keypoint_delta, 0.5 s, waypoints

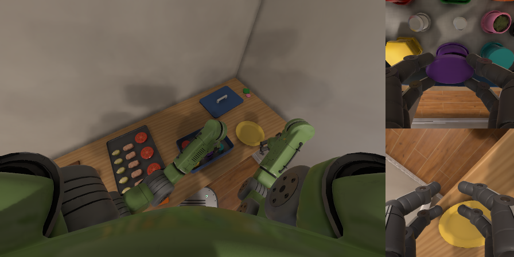R 419 698 247, 0 100 0, -96 0 27, 22, tips 18 -19 147, 18 19 147, -18 19 146, -18 -19 146. L 89 703 251, 0 100 1, 87 0 50, 41, tips 19 29 146, 18 -29 146, -18 -28 146, -18 29 146. Base. Head 0 60. Camera 820, 0 87 49, 100 0 0

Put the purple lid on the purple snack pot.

R500500500504500499496500501t500500499i500501500m500500500r500500500 L498502500488500492514500507t500493498i501511497m501511497r501488497 B500500500
